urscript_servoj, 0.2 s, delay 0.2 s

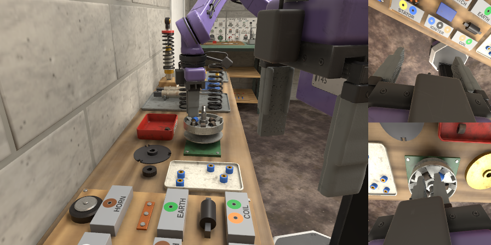R joints 136 33 44 113 -38 -75 81, 449 -144 106, 0 0 -100, -5 -100 0, 18. L joints 155 60 40 106 -23 -114 71, 451 329 241, 0 1 -100, 0 -100 -1, 94. Torso joints 603. Base. Camera 592 517 352, -16 -91 -38, -98 18 -1
servoj([2.3810, 0.5804, 0.7737, 1.9809, -0.6551, -1.3151, 1.4182]) # right
rq_move(206) # right
servoj([2.7135, 1.0484, 0.6971, 1.8462, -0.4047, -1.9968, 1.2340]) # left
rq_move(0) # left
set_torso([0.603])
set_base([0.000, 0.000, 0.0000])

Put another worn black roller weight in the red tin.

servoj([2.3140, 0.5910, 0.8468, 1.9588, -0.6810, -1.3670, 1.1726]) # right
servoj([2.7129, 1.0494, 0.6968, 1.8468, -0.4058, -1.9963, 1.2336]) # left
set_base([0.000, 0.000, -0.0003])
